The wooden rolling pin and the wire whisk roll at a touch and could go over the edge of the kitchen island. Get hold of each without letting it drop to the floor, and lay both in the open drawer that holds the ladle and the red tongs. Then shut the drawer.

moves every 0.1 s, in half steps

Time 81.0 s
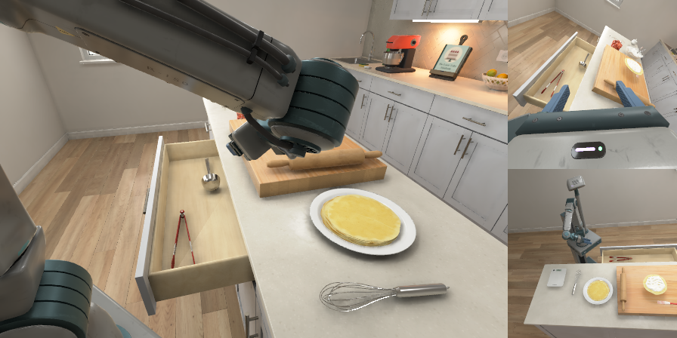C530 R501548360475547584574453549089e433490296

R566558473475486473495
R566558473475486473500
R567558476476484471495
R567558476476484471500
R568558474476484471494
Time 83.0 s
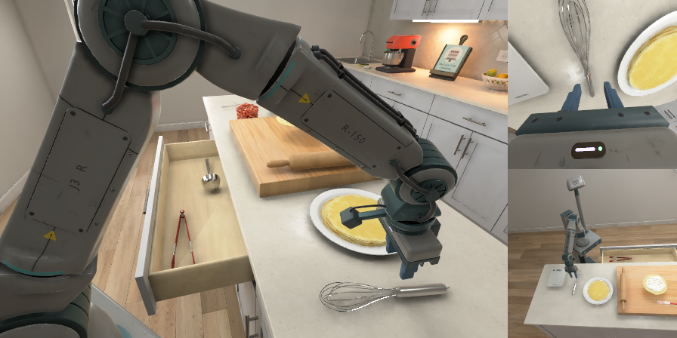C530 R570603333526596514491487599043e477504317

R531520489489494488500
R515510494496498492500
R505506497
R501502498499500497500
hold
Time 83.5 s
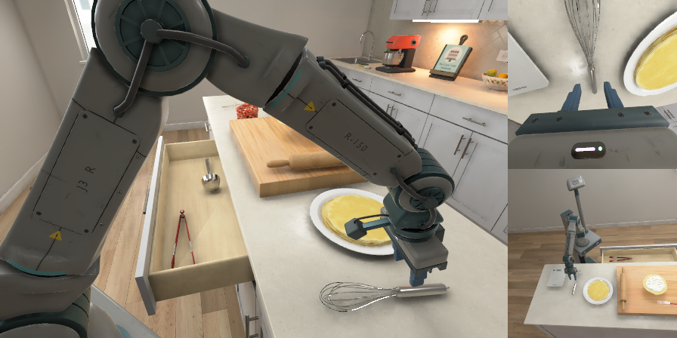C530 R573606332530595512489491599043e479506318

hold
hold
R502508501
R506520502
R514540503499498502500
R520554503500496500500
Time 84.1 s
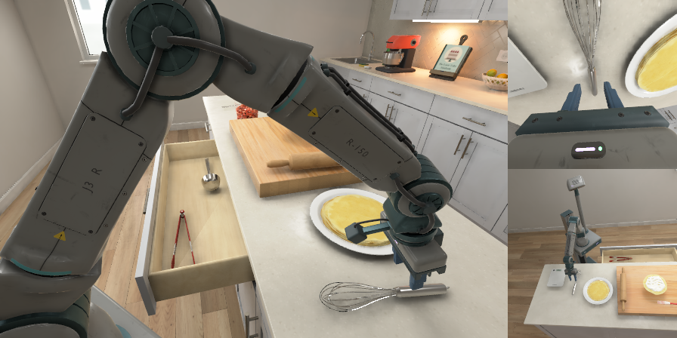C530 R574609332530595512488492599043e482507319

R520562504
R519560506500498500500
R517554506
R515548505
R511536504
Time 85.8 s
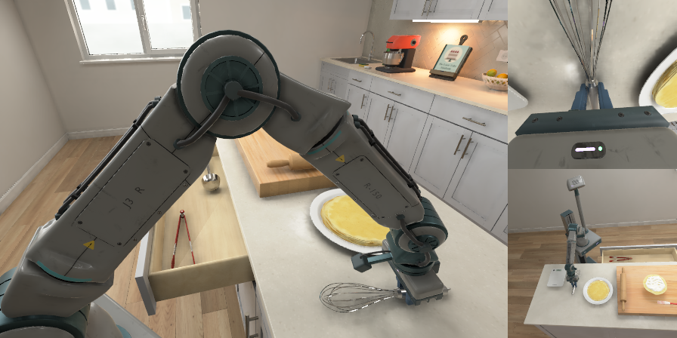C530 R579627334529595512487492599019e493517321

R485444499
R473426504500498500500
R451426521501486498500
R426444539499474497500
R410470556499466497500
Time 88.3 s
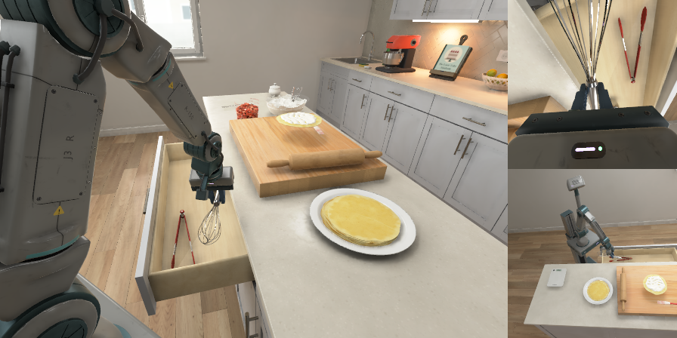C530 R472622406503595532400505496019e452499333

R443580563499476497500
R455592559501482498500
R467598554501484498500
R479596544501488498500
R488588536500490500500
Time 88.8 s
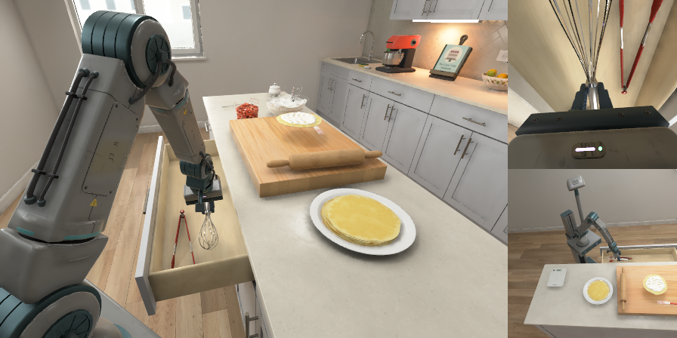C530 R461644420500595532402506479019e455514356

R494564525500492500500
R497540516
R497516508501498498500
hold
R501500498
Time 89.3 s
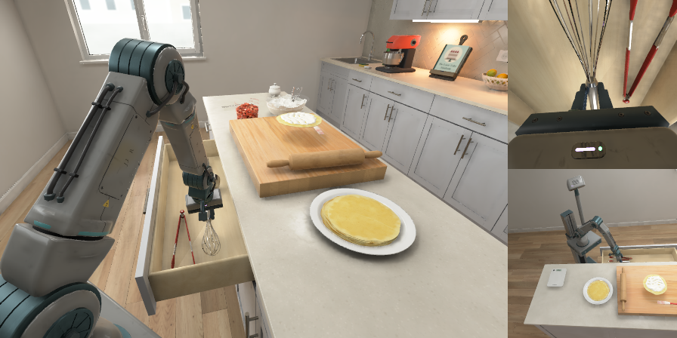C530 R460654424499595532403507475019e457521364

hold
hold
hold
R502508501
R502522501
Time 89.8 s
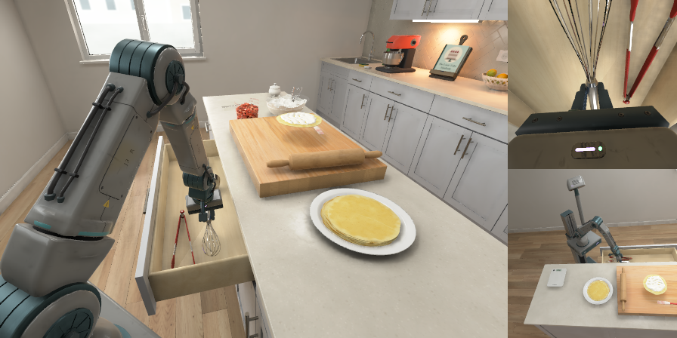C530 R460655424499595532403507475019e457521364

R502540501
R500552500
R500552500
R500542500
R502530501
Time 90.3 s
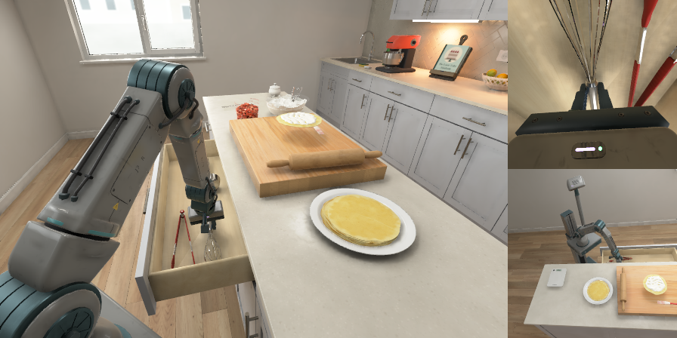C530 R460667424499595532403507475019e459530370

R500522500
R500512500
hold
hold
R500500500500500500521
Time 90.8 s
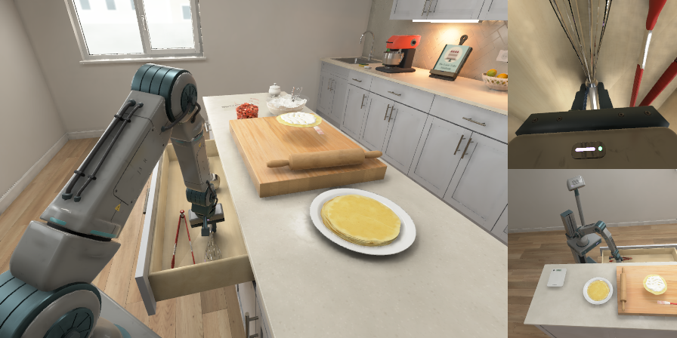C530 R460669424499595532403507475019e460532372

hold
hold
hold
hold
hold
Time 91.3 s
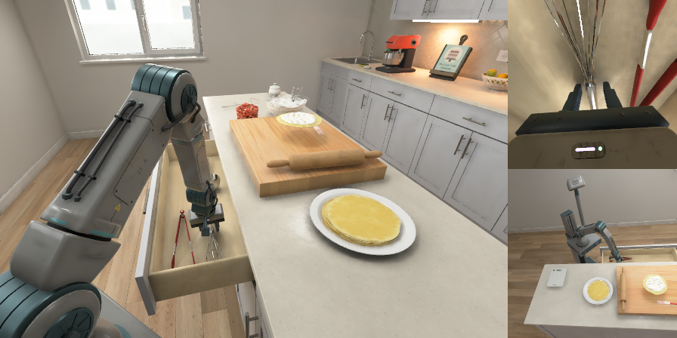C530 R460669424499595532403507475040e460532372

hold
R501486498
R501470498
R502442501
R502418501499502502503
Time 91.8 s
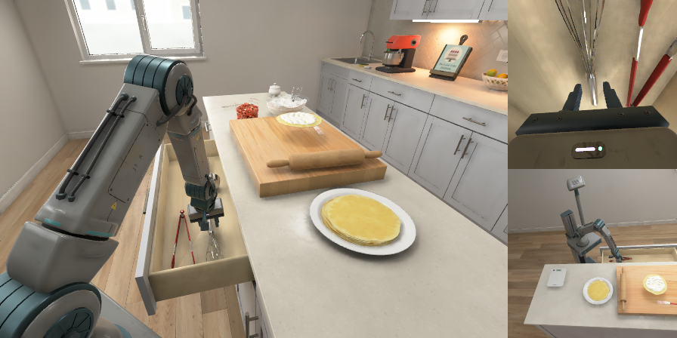C530 R460661425499595532403507475040e459528369

R508394503501512503500
R513384500503522503505
R515380501504526506500
R516382501504530506503
R526390504504534506500
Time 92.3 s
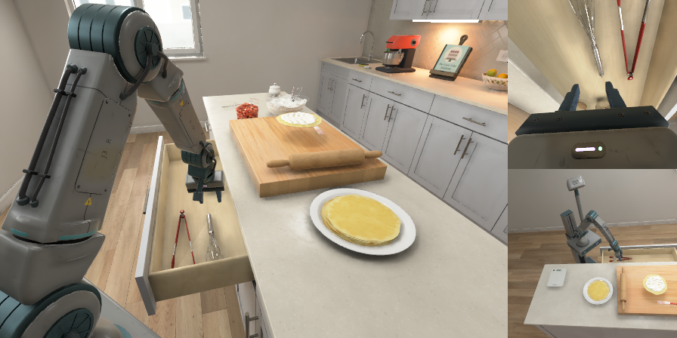C530 R464632425502594535400504496049e453510352

R534400507504538506504
R549414510504540508500
R559426511506540508500
R567440514506540508500
R571448513504540506505
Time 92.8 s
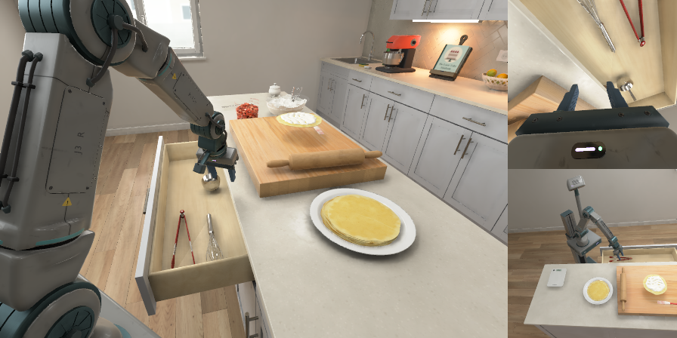C530 R477613427509593537405497531058e447502343

R579454516504540506500
R587456517506540506500
R599460518506540508500
R607462521506540508504
R613464523504540506500
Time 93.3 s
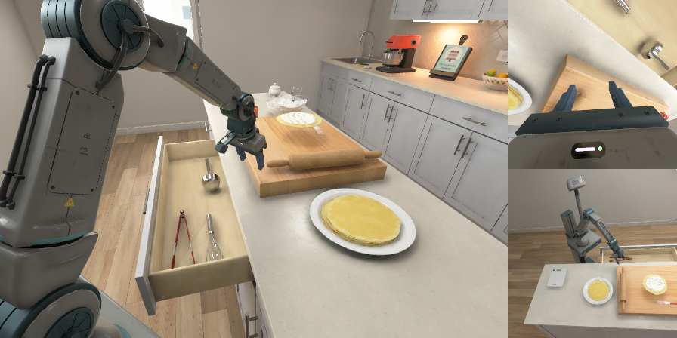C530 R501602432516592536422489562062e451504345

R615468522504538506503
R613472521504538506500e529534539
R611476520506538506500
R604478522507538504500
R603480520506540506505
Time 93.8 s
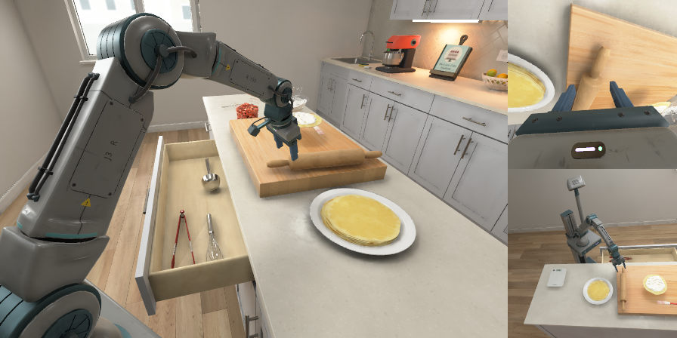C530 R529595437523591534447483583070e459513354

R601480519506540506500
R601480519506540506500
R593480518505538504500
R583482515505532504503
R559488511503524503500
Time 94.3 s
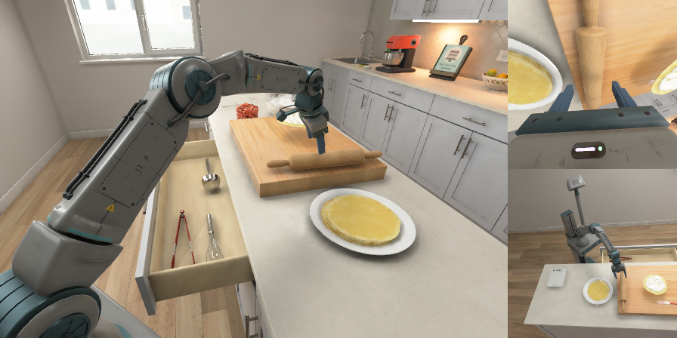C530 R553591442529591529477477595073e471528363

R538492506503514503500
R516496503502506501500
R506498502
hold
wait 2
R503506503
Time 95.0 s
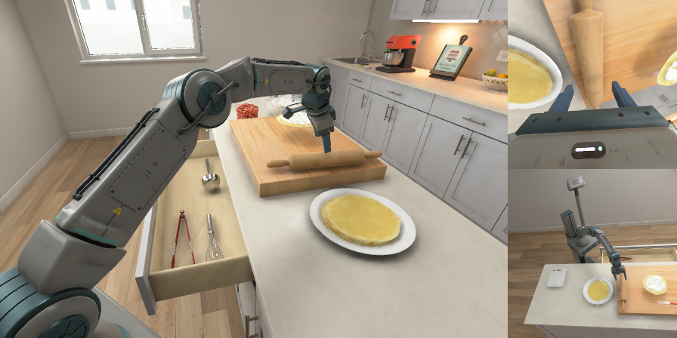C530 R556590442529591529482476595073e475533365

R506518506
R515538511
R520552515
R523558518
R521558518
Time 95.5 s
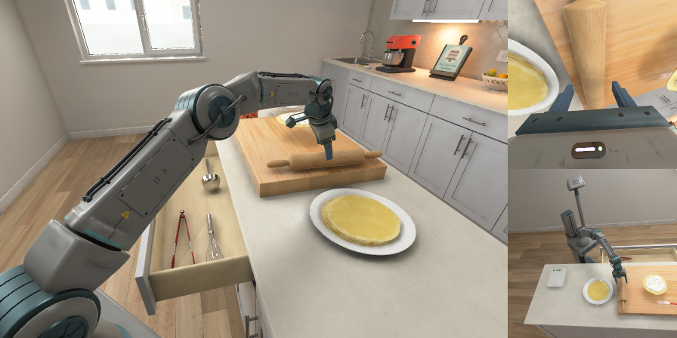C530 R560599445529591529482476595073e480541367

R518552516
R515546513
R511536510
R508526507
R504512506
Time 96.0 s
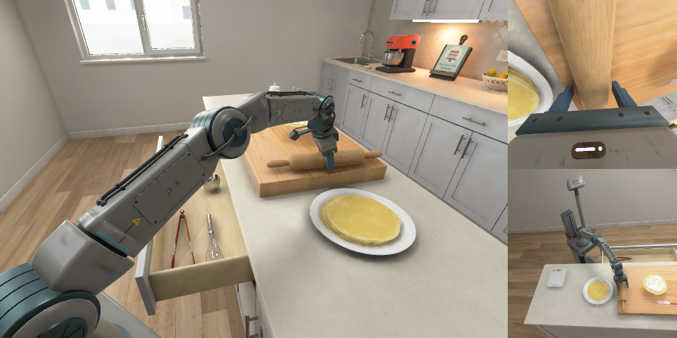C530 R563610448529591529482476595073e484551370

hold
hold
R498498499500500500460
R500500500500500500460
R500500500500500500460
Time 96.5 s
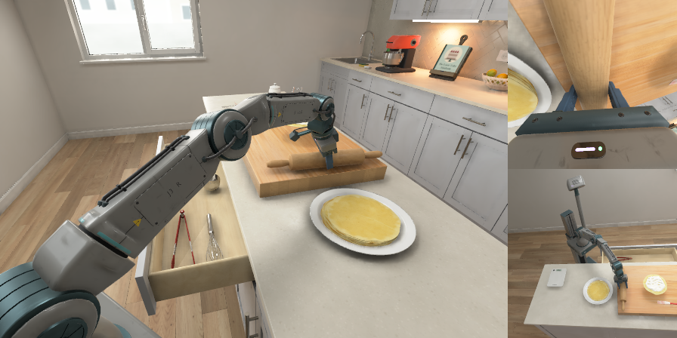C530 R563610449529591529482476595055e484552370

R501500498500500500490
R501500498500500500490
R501500498500500500490
hold
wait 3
R496490499
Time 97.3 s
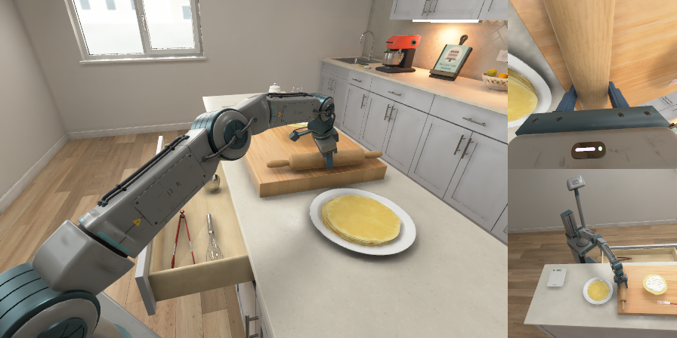C530 R563610449529591529482476595056e484552370

R491476497
R473452493
R453436489501496498500
R423440483499488497500
R400462477497482497500
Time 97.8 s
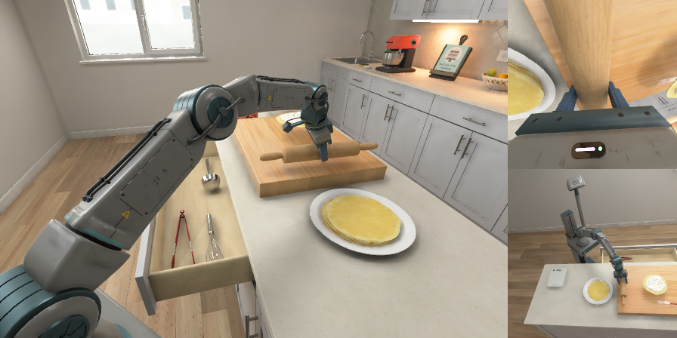C530 R555601447529591529478476595056e476538367

R388482475497480497500
R384492474497480495500
R386496475497480497500
R387496473497480497500
R386496475497480497500
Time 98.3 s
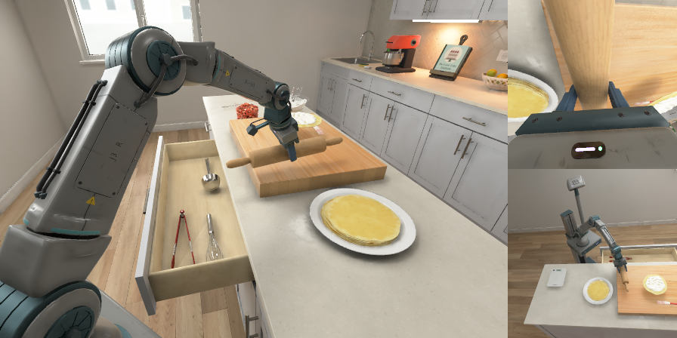C530 R526599441527591532461479590056e457516359

R386498477497480497500
R385502485497480497500
R385504491497480497500
R384508499497478497500
R385512504495476496500
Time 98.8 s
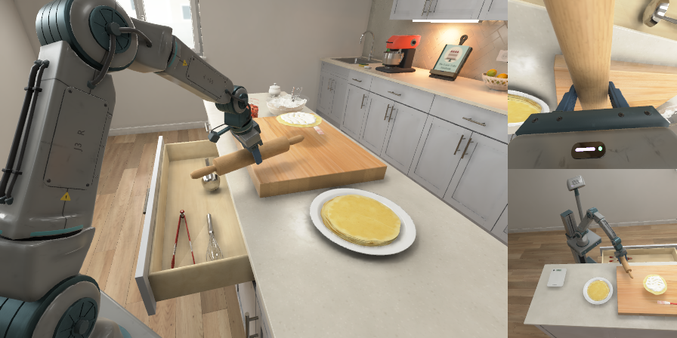C530 R497601437524591535444483581056e443506350

R392516513496472494500
R401518520496468494500
R413518526496464492500
R420520530494462492500
R427522535494460492500
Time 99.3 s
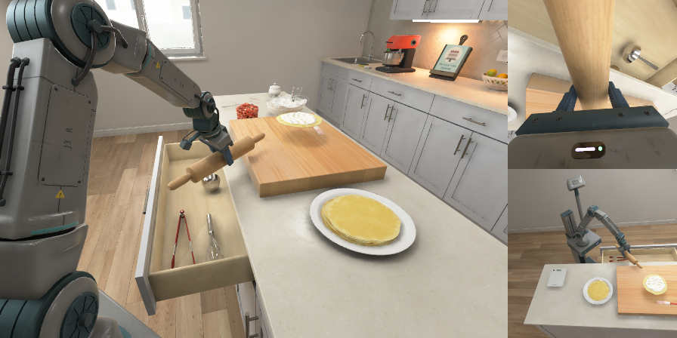C530 R473606443519591537422491562056e436506351

R428524539496462492500
R432526545496462492500
R431528549496462492500
R434532552496462492500
R437538551496462492500
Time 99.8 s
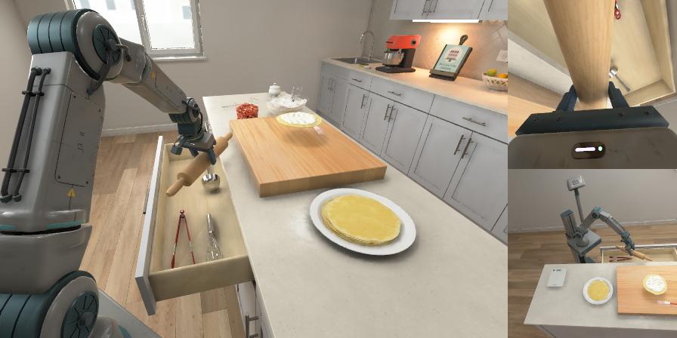C530 R456614455512591539406499533056e434512359

R440544547496462492500
R445548545496462492500
R450556542496464492500
R453566541496464492500
R455582540496466492500
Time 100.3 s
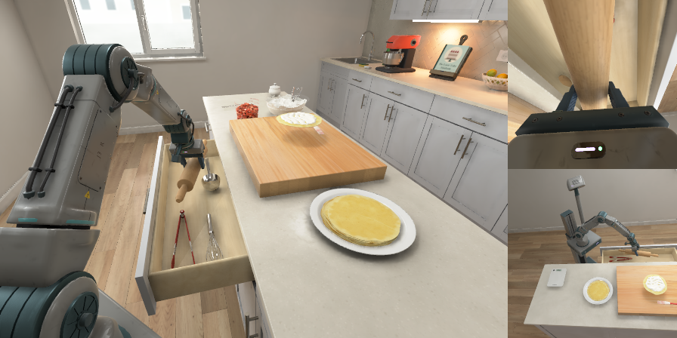C530 R442628466505593537400506500056e434524372

R460592537497468495500
R472592528497474495500
R482580521497478495500
R490558511499486497500
R496536507501490498500
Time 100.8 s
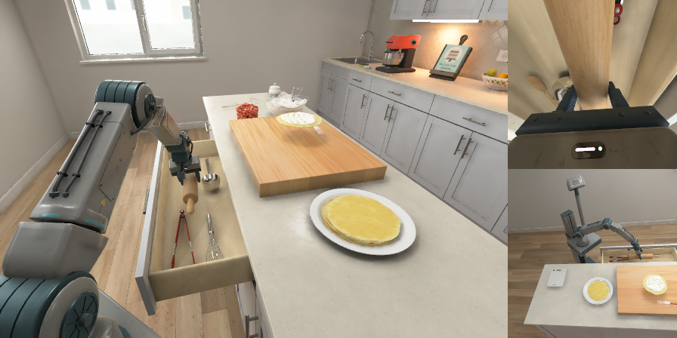C530 R435650474501594535403510477056e435541383

R499514502
hold
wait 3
R501496498
hold
R501494498
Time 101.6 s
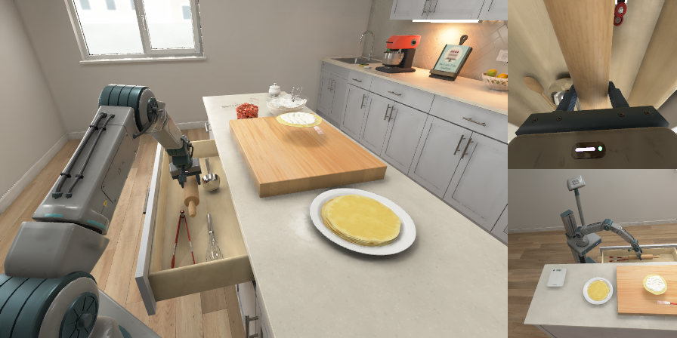C530 R435652474501593536404510476056e435543383

hold
hold
hold
R502506501
R501520503
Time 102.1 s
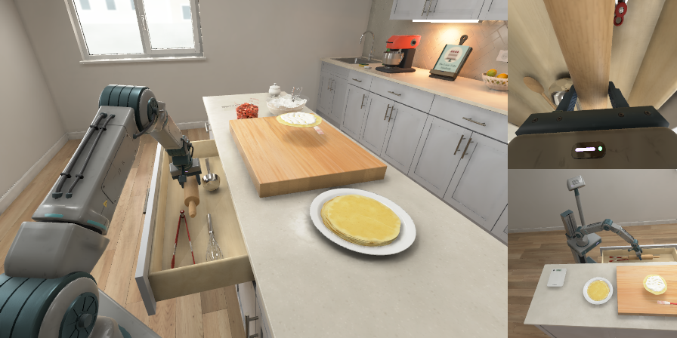C530 R435653474501593536404510476056e435543384

R501540504500498500500
R500550506
R500548506500498500500
R501538504
R499526502
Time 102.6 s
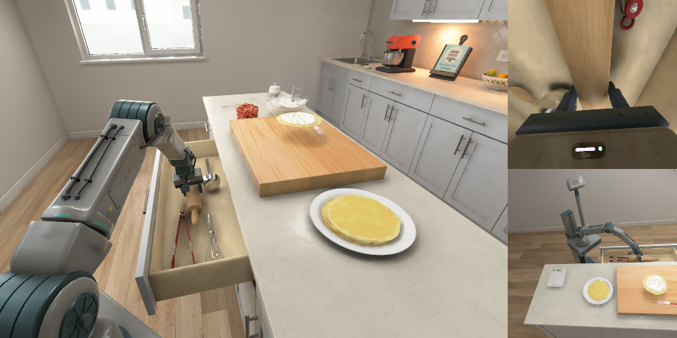C530 R435664476500594535404510474056e436552387

R501520498
hold
hold
R501496498
hold
hold
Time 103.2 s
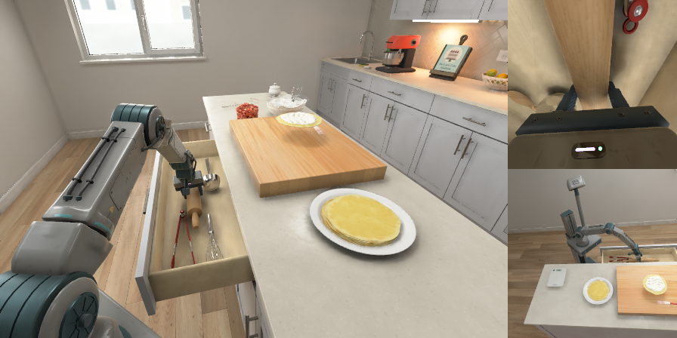C530 R435667476500593536404510474056e436554388

R500498500500500500517
hold
hold
R499502497
hold
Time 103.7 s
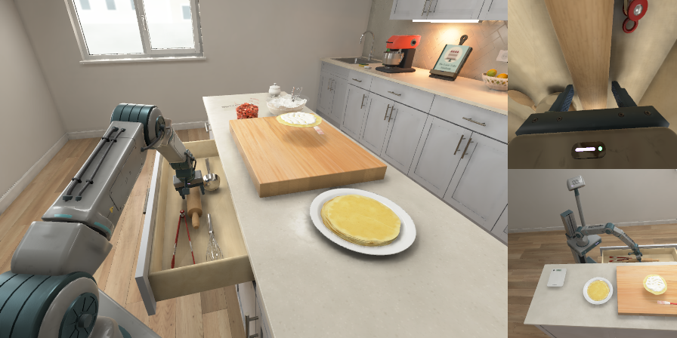C530 R435666476500593536404510474073e436554388

hold
hold
hold
hold
R500488500
R500472500
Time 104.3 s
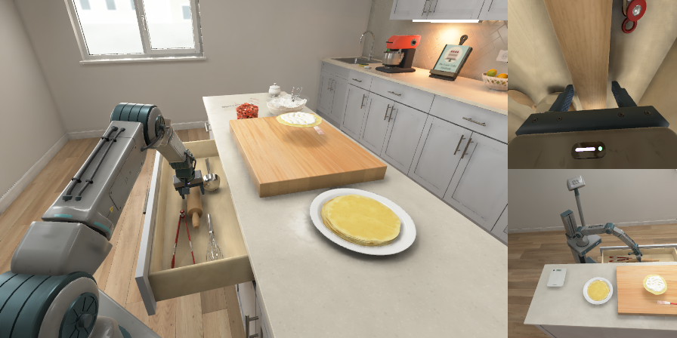C530 R435665476500593536404510474073e436554388

R496444499
R493420496500504500497
R484406492501518503500e463434471
R478404490501530503496e445436469
R470410488501538503500
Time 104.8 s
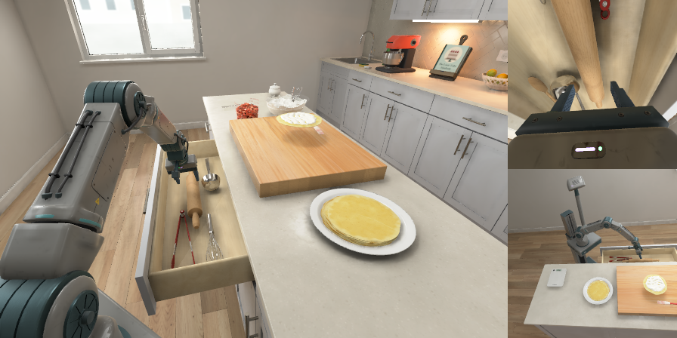C530 R431645474504593536401509488068e430541382

R469418485499540502497
R460434482499542502500
R451446482501540503500
R438458477501540503500
R431466473501540503496
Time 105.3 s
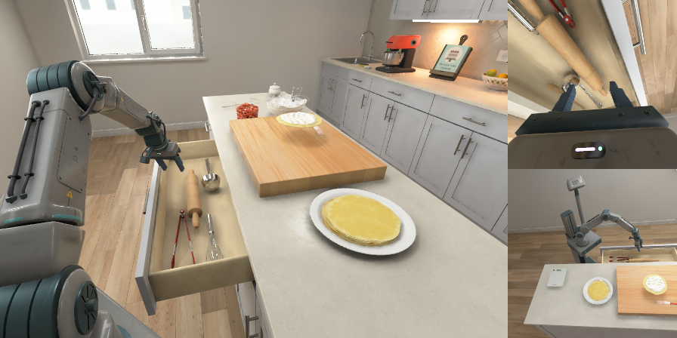C530 R419630469515593533403507524061e413531375

R416476468501540503500
R408486465499540502497
R408498465499542502500
R416508468501542503500
R425518471501540503500
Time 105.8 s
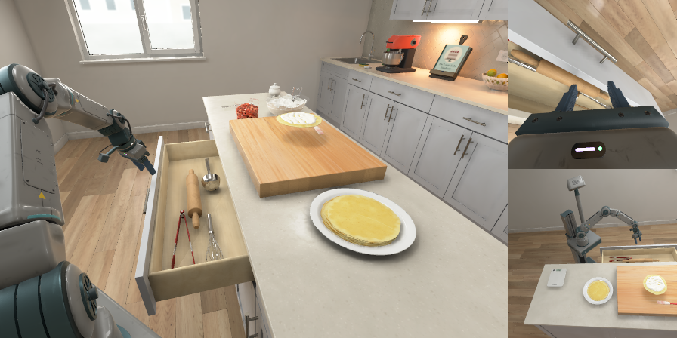C530 R398629461524593528418504557058e392533368

R435528474501540503496
R448542480501540503500
R457554484501540503497
R471566486501540503500
R481576487501540503500
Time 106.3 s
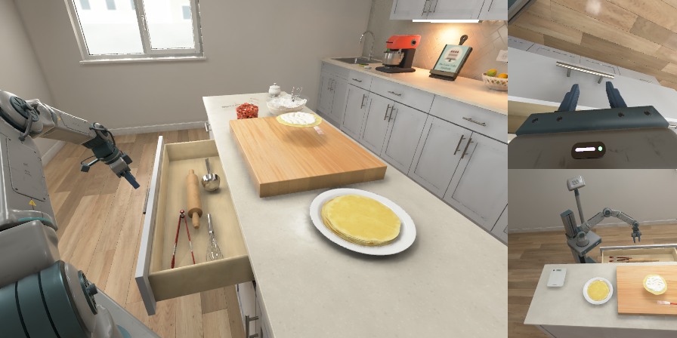C530 R386641457530593519442502582051e380544368

R491586491501540503500
R496592494501540503496
R499590496501538503500
R501580496501532503500
R501556498501522503500
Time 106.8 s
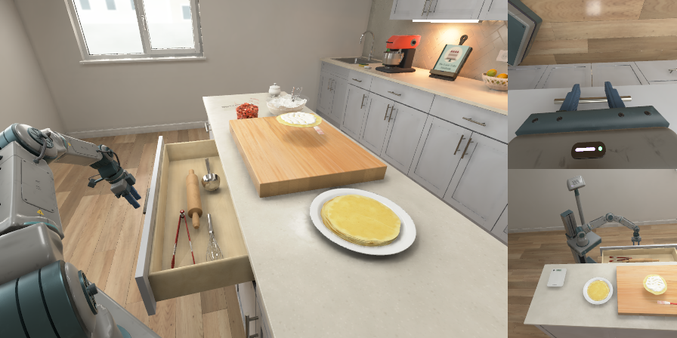C530 R385663455533594510471500596047e377563374

R501534498501514503500
R500514500
hold
R500500500500500500500
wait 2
R504500501
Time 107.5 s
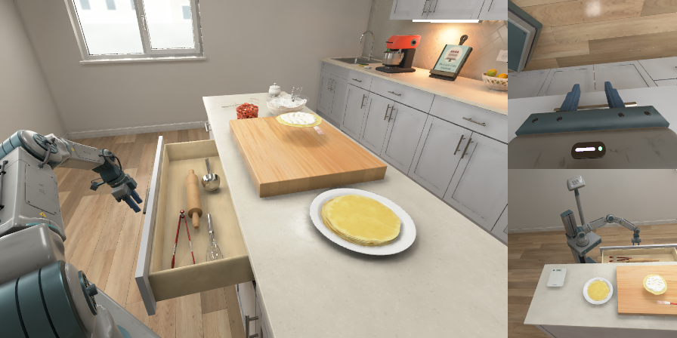C530 R385666455533594508475500597047e377567375

R508500503
R514500503
R520500504
R529498508
R537498510
